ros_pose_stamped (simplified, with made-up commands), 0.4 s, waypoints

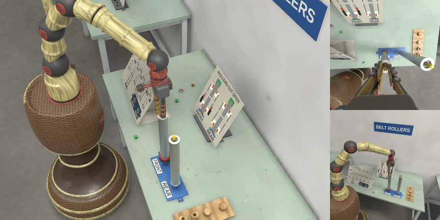R 586 -231 382, 2 -1 -100, 48 -88 2, 16. Base. Camera 805 -1279 1539, -13 67 -73, 99 16 -3
pose: {position: {x: 0.5856, y: -0.2308, z: 0.3824}, orientation: {x: 0.969, y: 0.247, z: 0.009, w: 0.007}}
gripper: {position: 0.0161}
base: {forward: 0.0000, left: 0.0000, turn_left: 0.000}

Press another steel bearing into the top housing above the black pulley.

pose: {position: {x: 0.5939, y: -0.2193, z: 0.4224}, orientation: {x: 0.970, y: 0.243, z: 0.004, w: 0.002}}
gripper: {position: 0.0480}
base: {forward: -0.0004, left: 0.0007, turn_left: 0.000}
